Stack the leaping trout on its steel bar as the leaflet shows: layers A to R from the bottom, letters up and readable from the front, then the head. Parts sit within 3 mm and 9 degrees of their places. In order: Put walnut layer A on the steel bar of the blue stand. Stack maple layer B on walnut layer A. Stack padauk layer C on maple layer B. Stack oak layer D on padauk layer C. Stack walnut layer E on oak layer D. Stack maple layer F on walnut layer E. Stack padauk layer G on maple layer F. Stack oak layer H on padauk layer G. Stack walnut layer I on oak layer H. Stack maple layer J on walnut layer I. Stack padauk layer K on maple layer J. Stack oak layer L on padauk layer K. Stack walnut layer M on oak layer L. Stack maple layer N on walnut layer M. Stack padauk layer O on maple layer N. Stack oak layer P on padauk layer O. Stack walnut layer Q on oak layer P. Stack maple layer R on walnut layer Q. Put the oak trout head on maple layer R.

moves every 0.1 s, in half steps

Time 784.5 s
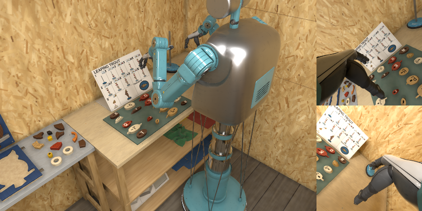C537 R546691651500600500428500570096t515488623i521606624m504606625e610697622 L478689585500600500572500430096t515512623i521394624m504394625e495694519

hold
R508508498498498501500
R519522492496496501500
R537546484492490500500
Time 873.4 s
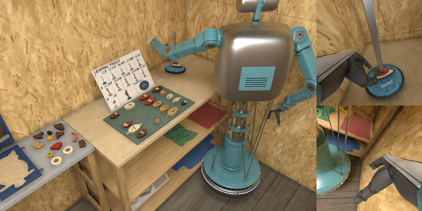C537 R697830624495596472469525592096t515488623i521606624m504606625e718719575 L510748732540591491479499402021t515479625i516428626m507456572e511697649

L485500425501474502500e440496374
L494506414500470500500
L499506416500470500500
L504510419500474500500e483492390
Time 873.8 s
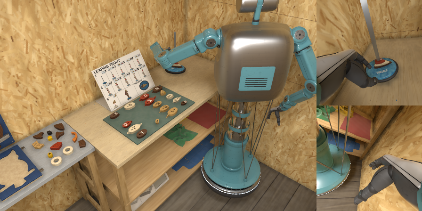C537 R697829623495596473469525592096t515488623i521606624m504606625e718719575 L507748716540592500501500400020t515478624i516428626m507457574e500694623

L504510425500476500500e503512403
L499510437500478500500
L497506455500486500500
L499504477498494501500
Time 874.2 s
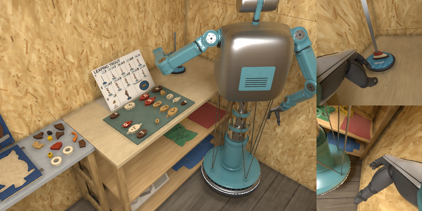C537 R697830623495596473469525592096t515488623i521606624m504606625e718719575 L508750704539592506515501401020t515478624i516428626m507457574e500696606

hold
hold
hold
hold
B500500502
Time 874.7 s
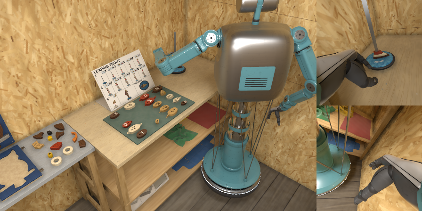C537 R697830623495596473469525592096t515488623i521606624m504606625e718719575 L507750702539592506516500401020t515478624i516428626m507457574e500695605

B499502509
B497504521
B496506535
B495508546
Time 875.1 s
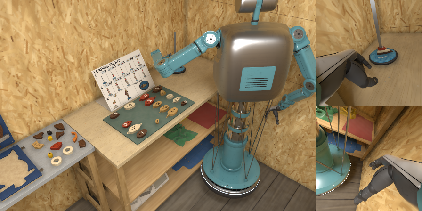C537 R695830626497596472465525590096t515488623i521606624m504606625e718719580 L502750696539592508521500402020t515478624i516428626m507457574e499695596

B493510556
B492511563
B492512569
B491513573
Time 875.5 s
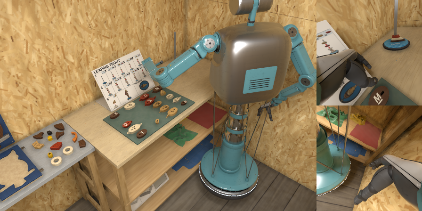C537 R683830636502596472447525581096t515488623i521606624m504606625e715719595 L480750665536592516541500409020t515478624i516428626m507457574e497695569

B491513574
B491513573
B491512570
B492511565
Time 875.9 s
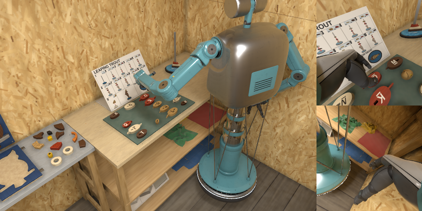C537 R668830644509596474430525567096t515488623i521606624m504606625e709719611 L463750626532592524560500420020t515478624i516428626m507457574e502695537

L500500500500500500500 B493510557
B495509548
B496507537
B497504525
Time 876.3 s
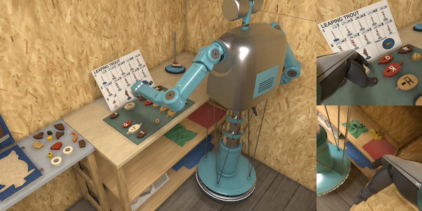C537 R657829647513596475421525556096t515488623i521606624m504606625e702719621 L457750599528592529572500430020t515478624i516428626m507457574e510695516

B498502513
hold
hold
hold
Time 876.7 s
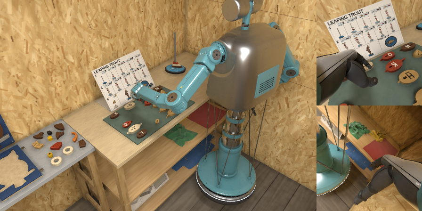C537 R655830648513596475420525554096t515488623i521606624m504606625e701719622 L457750594527592529573500432020t515478624i516428626m507457574e511695513

hold
L503500497500498500500
L514502483500492500500
L526506463500482500500
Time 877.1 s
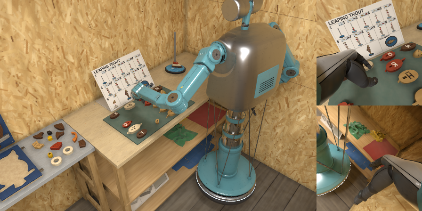C537 R655830648513596475420525554096t515488623i521606624m504606625e701719622 L458750593526592530575500434020t515478624i516428626m507457574e513696512

L548510433500468500500
L568512410498456501500
L575512397498448501500
L573514398498448501500
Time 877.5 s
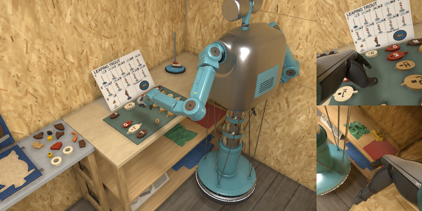C537 R655830648513596475420525554096t515488623i521606624m504606625e701719623 L470753576516592535591500459020t515478624i516428626m507457574e537699499

L566522408498456501500
L556530422498464501500
L541528443499472498500
L529522464499482498500
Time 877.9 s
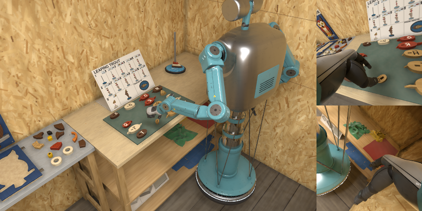C537 R655830648513596475420525554096t515488623i521606624m504606625e701719623 L481758559505592538599500486020t515478624i516428626m507457574e563701498

L514512483500492500500
L505506494
hold
hold
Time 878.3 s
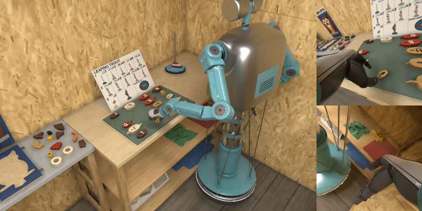C537 R655830648513596475420525554096t515488623i521606624m504606625e701719622 L483759557504592538599500489020t515478624i516428626m507457574e567702499

hold
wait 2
L500506506
L500512515
L501520525
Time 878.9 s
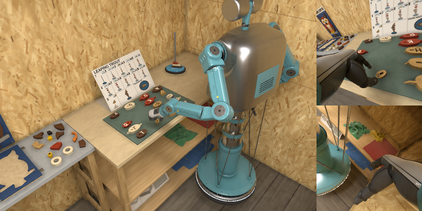C537 R655830648513596475420525554096t515488623i521606624m504606625e701719622 L483760558504592538599500489020t515478624i516428626m507457574e567703500

L504528532
L503532530
L503532522
L500528515
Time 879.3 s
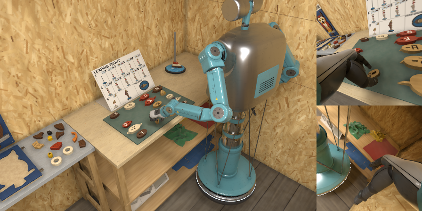C537 R655830648513596475420525554096t515488623i521606624m504606625e701719622 L484768564504592538599500489020t515478624i516428626m507457574e567709505

L501524510
L500518506
L501512504
Li499500500
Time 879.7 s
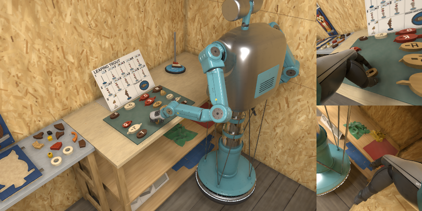C537 R655830648513596475420525554096t515488623i521606624m504606625e701719622 L484770565504592538599500489020t515478624i516428626m507457574e567711507

hold
L500506500
Lt500501501
Lt500498501i500503500
L502504499t500496500i500506500
L502500499t500495500
L500500500t500494500i500506500
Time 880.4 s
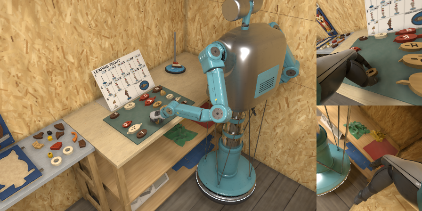C537 R655830648513596475420525554096t515488623i521606624m504606625e701719623 L484770565504592538599500489017t516477625i515432626m507457574e567711506

Li500506500
Lt499495500i500506500
Lt499495500i500507500
Lt500497499i501504499
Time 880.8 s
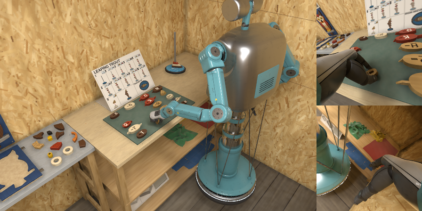C537 R655830648513596475420525554096t515488623i521606624m504606625e701719622 L484770566504592538599500489009t515471625i515437626m507457574e567711507

Lt500493498i501508497m500500498
Lm500500497
Lt500491498i501509498m500500497
Li501508498m500500497
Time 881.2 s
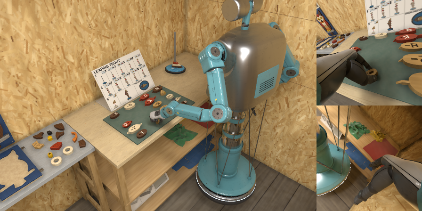C537 R655830648513596475420525554096t515488623i521606624m504606625e701719622 L484770565504592538599500489009t515471625i515438626m507457571e567711507

L500498500t500492498i501507498m500500497
L500488500t500493498i501506498m500500497
L500474500t501494499i501505499m500500497
L500454500m500500499
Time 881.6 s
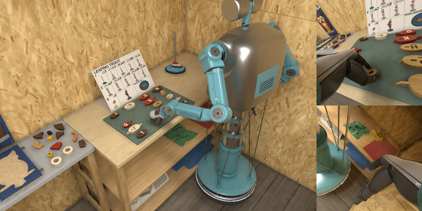C537 R655830648513596475420525554096t515488623i521606624m504606625e701719622 L484768565504592538599500489009t515471625i515438626m507456568e567711506

L500442500
L500448500
L500464500
L499482503
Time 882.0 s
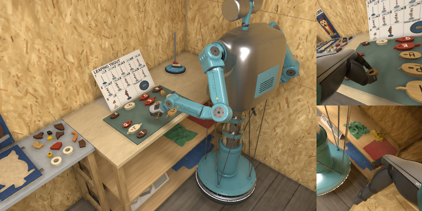C537 R655830648513596475420525554096t515488623i521606624m504606625e701719622 L484757565504592538599500489009t516471625i516438626m507456568e566708503

hold
L500500500
hold
L498498501
L493486511500504500500
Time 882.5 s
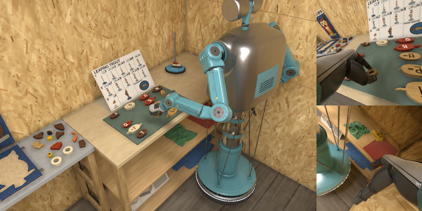C537 R655830648513596475420525554096t515488623i521606624m504606625e701719622 L484756566504592538599500489009t516471625i516438626m507456568e566708503

L486470523500510500500
L472446544500518500500
L461424562500526500500
L455410572500530500500
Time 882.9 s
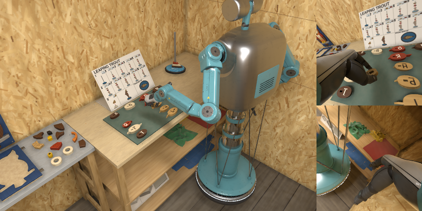C537 R655830648513596475420525554096t515488623i521606624m504606625e701719622 L478743576510592537597500474009t516471625i516438626m507456568e552706501

L455406577500530500500
L455408577500530500500
L459414569500528500500
L468434552500520500500
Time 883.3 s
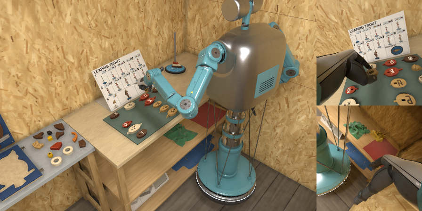C537 R655830648513596475420525554096t515488623i521606624m504606625e701719622 L469724591517593534589500455009t516471625i516438626m507456568e525699505

L480458531500512500500
L490480516500506500500
L497494505
hold
hold
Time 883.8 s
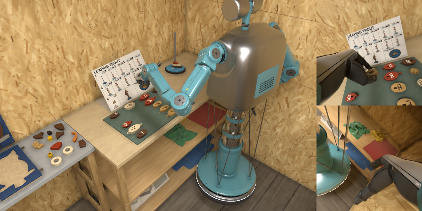C537 R655830648513596475420525554096t515488623i521606624m504606625e701719622 L467721594519593533587500451009t516471625i516438626m507456568e518695507

B500500497
B500500488
B500500476
B500500464
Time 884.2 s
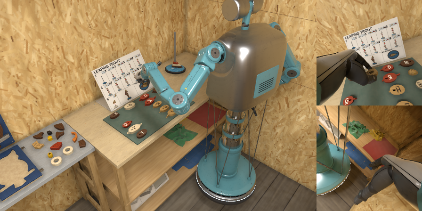C537 R657830647513596475421525556096t515488623i521606624m504606625e703719619 L467721598519593532586500449009t516471625i516438626m507456568e515695511

B500500453
B500500443
B500500436
B500500431
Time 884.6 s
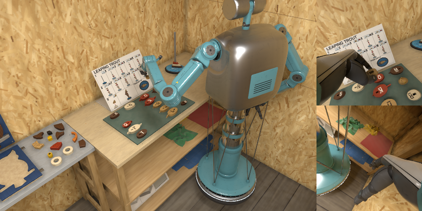C537 R667830638508596473432525569096t515488623i521606624m504606625e707719603 L472721624525593528575500434009t516471625i516438626m507456568e503695528

B500500427
B500501426
B500501427
B500500430
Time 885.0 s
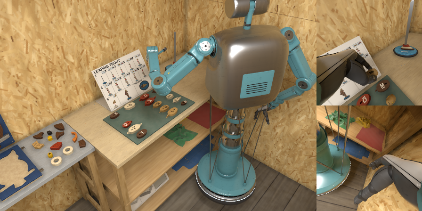C537 R677829624501596472450525583096t515488623i521606624m504606625e708719582 L484721655531593522559500419009t516471625i516438626m507456568e493695555

B501500436
B501500443
B500500452
L499500498502500499500 B500500462
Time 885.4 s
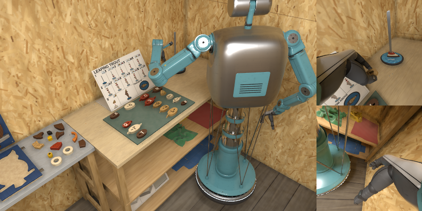C537 R682830613497596472464525590096t515488623i521606624m504606625e705719565 L497721675534593516544499410009t516471625i516438626m507456568e489695577

L499498498 B500500474
B500500486
hold
hold
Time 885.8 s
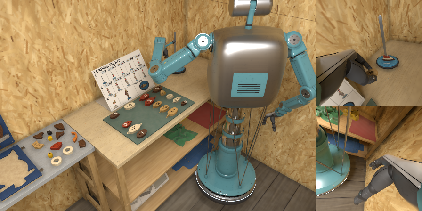C537 R684830608495596473471525592096t515488623i521606624m504606625e704719560 L503720683535593514538500408009t516471625i516438626m507456568e489695583

hold
hold
hold
Le508514504
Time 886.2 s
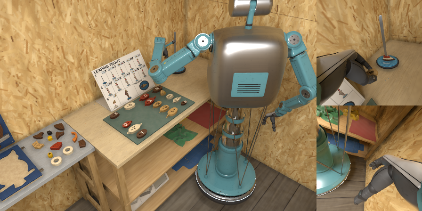C537 R684830608495596473470525592096t515488623i521606624m504606625e704719560 L503720683535593515538500408009t516471625i516438626m507456568e489695583

Le520536511
Le531554518
Le537558524
Le540556527
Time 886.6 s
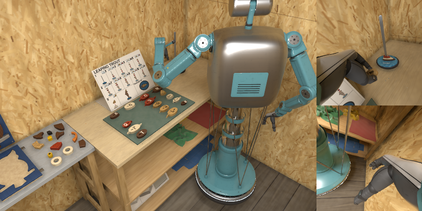C537 R684830608495596473470525592096t515488623i521606624m504606625e704719560 L503720683535592515538500408009t516471625i516438626m507456568e495705586

Le541552531
Le530538524
hold
hold
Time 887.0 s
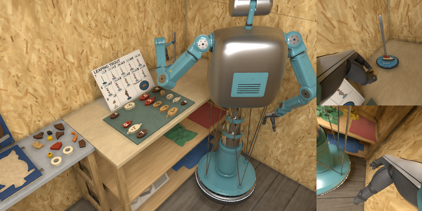C537 R684830608495596473470525592096t515488623i521606624m504606625e704719560 L503721683535592515538500408009t516471625i516438626m507456568e501713591

hold
L501488510500504500500
L503474524500510500500
L506454546500518500500
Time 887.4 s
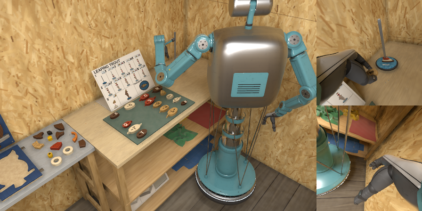C537 R684830608495596473470525592096t515488623i521606624m504606625e704719560 L503717686536592513534500406009t516471625i516438626m507456568e498711594

L512434565500526500500
L513422577500532500500
L513418582500534500500
L511422576500530500500
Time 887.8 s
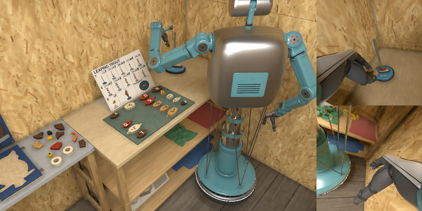C537 R684830608495596473470525592096t515488623i521606624m504606625e704719560 L506703700537593505514499401009t516471625i516438626m507456568e488696612

L510430566502526499500t502494499i501507498
L509438564502524499500t502493498i501508497
L511446568502524499500t502492498i501509498m500499499
L512454574502522499500i501508498m500499498
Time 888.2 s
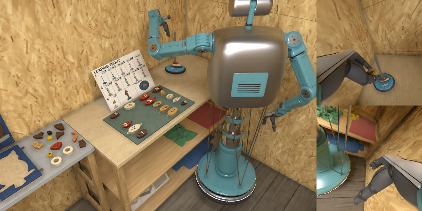C537 R684830608495596473470525592096t515488623i521606624m504606625e704719560 L508689714538593497495499400009t517471625i516438626m507456567e488683630

L514470579502520499500t500492498
L515484583502516499500m500500498
L515496581502514499500
L514502573503512501500
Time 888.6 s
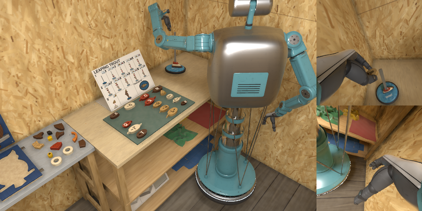C537 R684830608495596473470525592096t515488623i521606624m504606625e704719560 L511685731538592492482499402009t517471625i515438626m507456565e498675650

L511502555503508501500
L507502536501504502500
L501502516
hold
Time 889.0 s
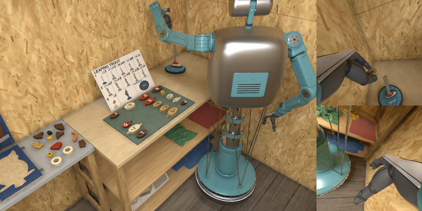C537 R684830608495596473470525592096t515488623i521606624m504606625e704719560 L513686739537592491477499403009t517471625i515438626m507456565e505670658

Lt500495499i501506498m500500501
Lm500500502
hold
Lt499494499m499500502
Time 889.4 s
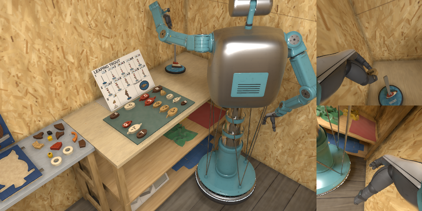C537 R684830608495596473470525592096t515488623i521606624m504606625e704719560 L513686739537593491477500403009t517472625i516438626m507456567e505670658

hold
hold
L507500496
L514500490500502500500
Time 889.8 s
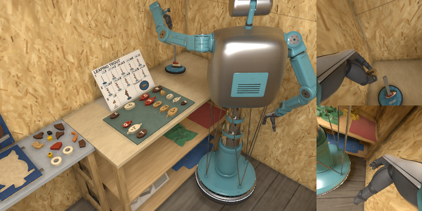C537 R684830608495596473470525592096t515488623i521606624m504606625e704719560 L514686739537593491477500403009t516472625i516438626m506456568e505670657

L521504485500506500500
L526506482500506500500
L526510482500506500500
L521510485499506498500
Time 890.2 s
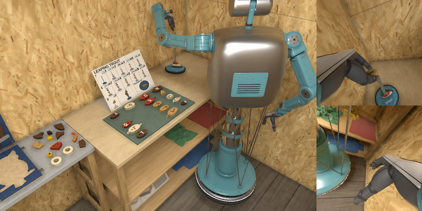C537 R684830608495596473470525592096t515488623i521606624m504606625e704719560 L518687735536593490474500403009t516472625i516438626m506456568e503675655

L514510490t501493499
L508510493500502500500
L503512497
L502512499
